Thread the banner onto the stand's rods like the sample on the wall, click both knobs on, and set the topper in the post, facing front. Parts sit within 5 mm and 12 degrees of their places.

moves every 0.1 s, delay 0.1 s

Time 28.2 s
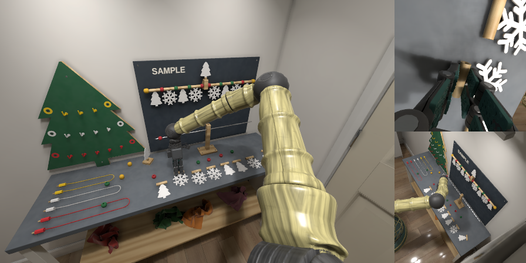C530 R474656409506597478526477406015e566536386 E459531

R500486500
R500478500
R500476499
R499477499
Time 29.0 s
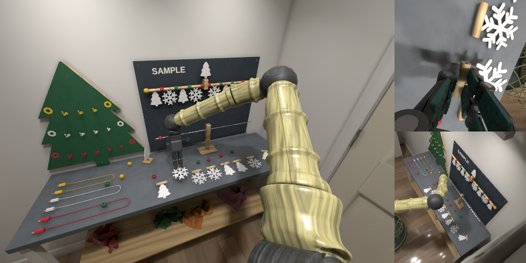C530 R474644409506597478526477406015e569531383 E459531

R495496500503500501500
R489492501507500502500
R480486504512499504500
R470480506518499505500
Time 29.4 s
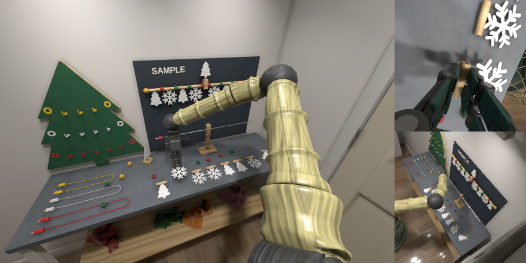C530 R471642410504599485526485405015e568527381 E459531

R462473507523499507500e482470489
R456469508526499508500e477466487
R454468509528499509500e469462484
R454469510528498509500e464463482
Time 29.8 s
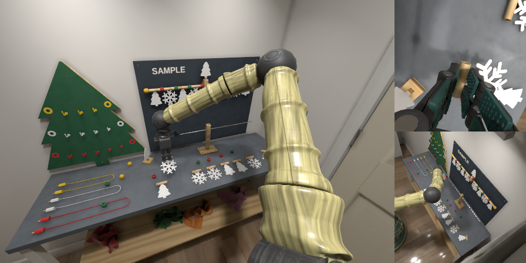C530 R454630414494598520527521406015e556512376 E459531

R457471511525498508500e465470484
R463475512521499507500e469479488
R472481516515499506500
R480488518510499504500
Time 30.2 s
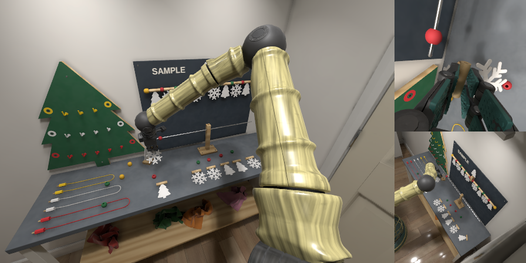C530 R437618419484584552525554420015e543503371 E459531

R488494518506500502500
R494498516
R497500511
R499500507
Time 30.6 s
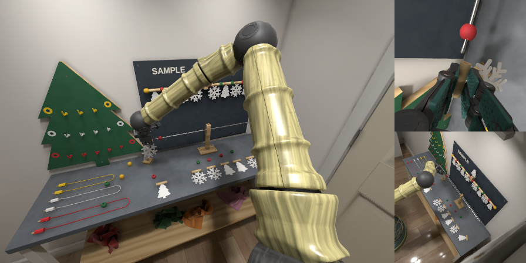C530 R433616427482580558524560424015e540503371 E459531

hold
hold
hold
R500499500
R502499501500499500500
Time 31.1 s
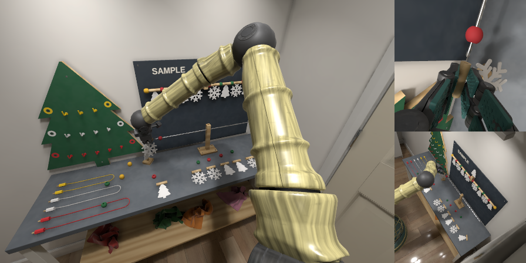C530 R432616428482580558524560424015e539503371 E459531

R505499502
R506499502
R505500501
R504500501
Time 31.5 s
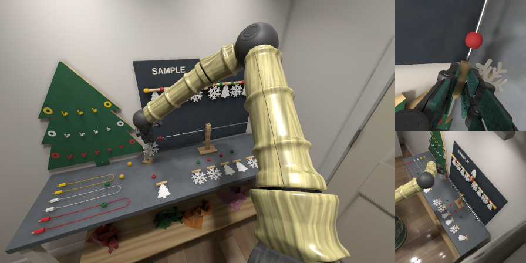C530 R434616429481580558525560424015e542503371 E459531

R504500501e507503502
R505499501
R505499501
R504499501
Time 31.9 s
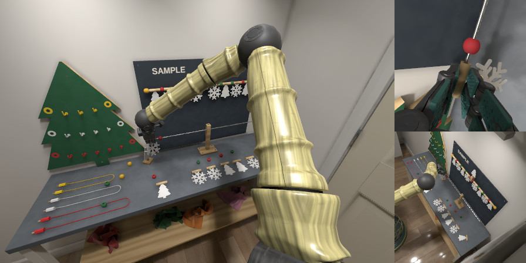C530 R436616430481580557525560424015e544504372 E459531

R503500501
hold
hold
hold
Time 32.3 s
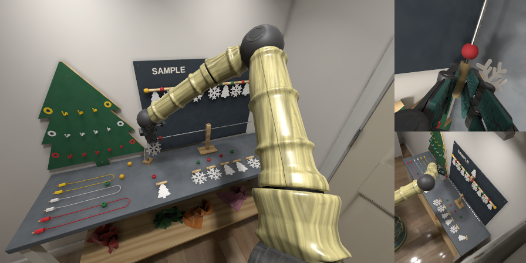C530 R438616430481580558525560424015e545504372 E459531

R503499500
R506499501
R512499504
R517500506
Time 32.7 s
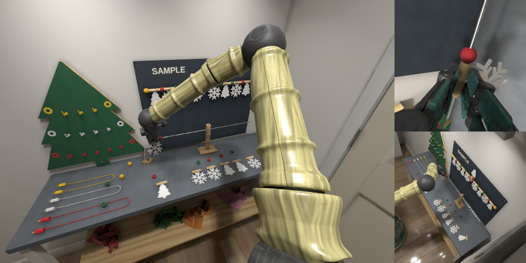C530 R441616431482580558525560424015e548504372 E459531

R522500507
R524499508e526505500
R522499507
R520500506
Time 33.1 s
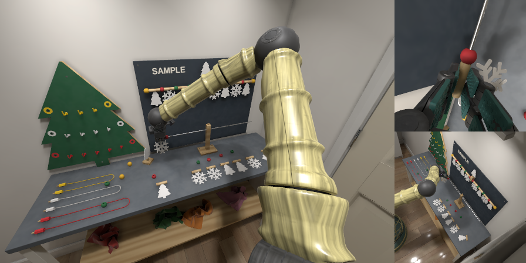C530 R450616434481580557525560424015e558506371 E459531

R513499504
R507499502500500500512
R504500501
hold
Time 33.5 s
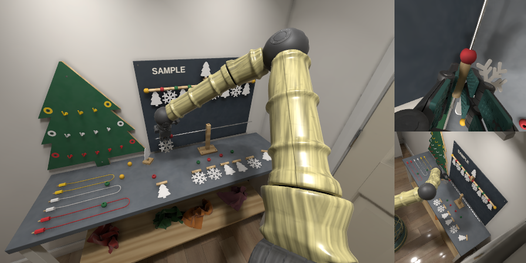C530 R455616436481580557525560424026e562506371 E459531

hold
hold
hold
hold
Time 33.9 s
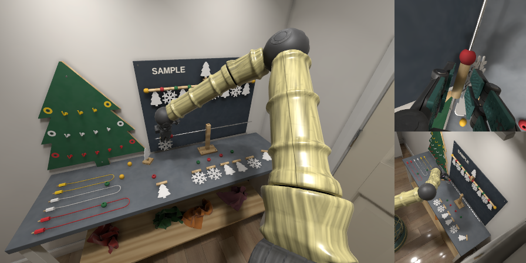C530 R455616436481580557525560424027e562506371 E459531

hold
hold
hold
hold
